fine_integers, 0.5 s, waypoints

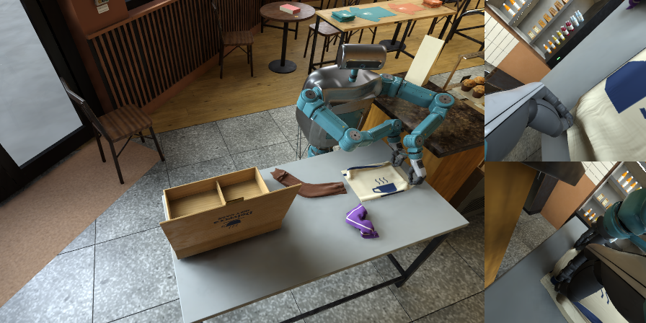R 435 168 16, 0 0 -100, 100 0 0, 0, tips 15 35 123, 21 47 125, 5 46 124. L 574 158 15, 0 0 -100, -100 -5 0, 0, tips 13 -43 122, 17 -50 124, 5 -47 124. Base. Camera 1227 -977 1162, -67 22 -70, 33 95 -2
43508,16794,1624,-22155,-22202,26,0,1492,3461,12339,2087,4715,12452,517,4642,12408,57423,15836,1510,-22777,21633,-75,0,1332,-4285,12185,1743,-5019,12408,481,-4693,12358,0,0,0

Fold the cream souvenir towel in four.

43813,16566,3875,-22188,-22204,15,0,1800,5600,11507,1904,3307,11719,508,4095,12108,57412,15823,3841,-22776,21653,-18,0,1766,-5824,11499,1931,-3752,11834,507,-4293,12139,2,3,1
